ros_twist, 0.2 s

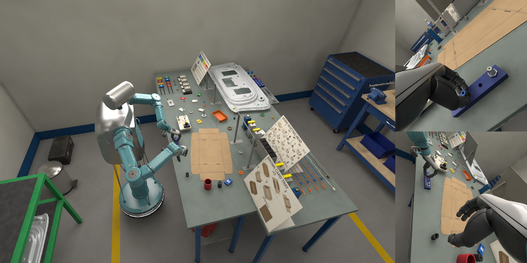R 411 -335 249, -1 0 -100, 70 71 -1, 45, tips 15 17 125, 24 76 125, 6 77 125. L 429 58 37, 0 -1 -100, -100 0 0, 14, tips 15 -32 124, 24 -61 126, 7 -62 125. Base. Camera 263 -1344 1466, 18 70 -69, 97 -25 0

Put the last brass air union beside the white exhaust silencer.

right_twist: {linear: {x: 0.000, y: 0.000, z: 0.000}, angular: {x: 0.00, y: 0.00, z: 0.00}}
right_gripper: {position: 0.045}
right_thumb: {thumb_x: 0.000, thumb_y: 0.000, thumb_z: 0.000}
right_index: {index_x: 0.000, index_y: 0.000, index_z: 0.000}
right_middle: {middle_x: 0.000, middle_y: 0.000, middle_z: 0.000}
left_twist: {linear: {x: 0.002, y: -0.001, z: -0.003}, angular: {x: 0.00, y: 0.00, z: 0.00}}
left_gripper: {position: 0.011}
left_thumb: {thumb_x: 0.001, thumb_y: 0.002, thumb_z: 0.000}
left_index: {index_x: -0.005, index_y: 0.006, index_z: 0.001}
left_middle: {middle_x: 0.000, middle_y: 0.000, middle_z: 0.000}
cmd_vel: {linear: {x: 0.000, y: 0.000}, angular: {z: 0.00}}
